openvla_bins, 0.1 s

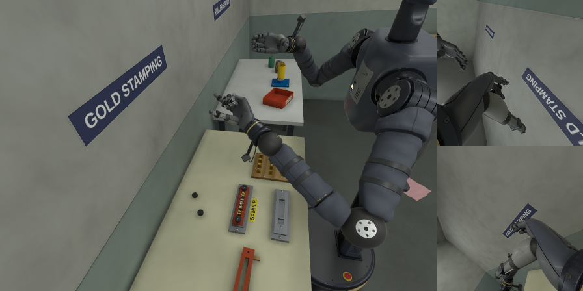R 192 -383 839, -29 50 -82, -94 -29 15, 96, tips 15 -12 123, 21 106 124, 4 106 125, -13 107 122, -28 104 102. L -12 -138 742, -89 -41 -19, -12 62 -77, 71, tips 15 12 123, 15 -104 124, 6 -44 74, -10 -40 66, -22 -39 60. Base. Camera 1726, -9 -76 -65

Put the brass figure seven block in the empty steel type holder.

128 128 128 128 128 128 255 128 128 128 128 128 128 128 128 128 128 128 128 128 128 128 125 143 141 156 135 104 189 128 128 128 128 128 128 128 128 128 128 128 128 128 128 128 128 128 128
